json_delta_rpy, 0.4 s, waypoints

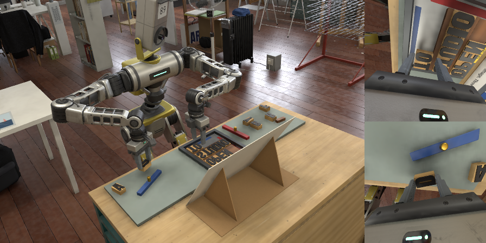R 370 -291 64, 1 0 -100, 34 -94 0, 50. L 413 -30 76, 0 0 -100, 100 0 0, 53. Base. Camera 1405 -774 904, -71 48 -51, 60 79 -10

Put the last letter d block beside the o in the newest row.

{"right": {"position": {"x": 13.3, "y": 100.1, "z": 20.3}, "rotation": {"roll": 0.0, "pitch": 0.4, "yaw": 24.4}, "grip": 0.38}, "left": {"position": {"x": 29.6, "y": 133.9, "z": 1.0}, "rotation": {"roll": -0.1, "pitch": 0.3, "yaw": -3.2}}, "base": {"forward": 0.2, "left": 0.0, "turn_left": 0.0}}
